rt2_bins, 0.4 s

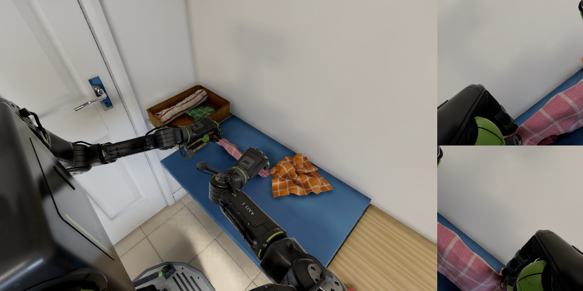R 550 22 88, 57 9 -81, 80 13 58, 0, tips 12 38 125, 17 52 126, 4 51 126, -13 47 122, -27 49 109. L 547 206 88, 58 -7 -81, -81 9 -58, 0, tips 15 -33 123, 17 -47 124, 3 -46 125, -12 -47 122, -28 -49 109. Base. Camera 162 -265 669, 44 54 -72, 75 -66 -4

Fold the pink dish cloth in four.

0 106 127 114 128 123 128 255 128 128 128 128 128 128 128 128 128 128 128 128 128 128 128 106 128 114 128 124 128 255 128 128 128 128 128 128 128 128 128 128 128 128 128 128 128 128 128 128
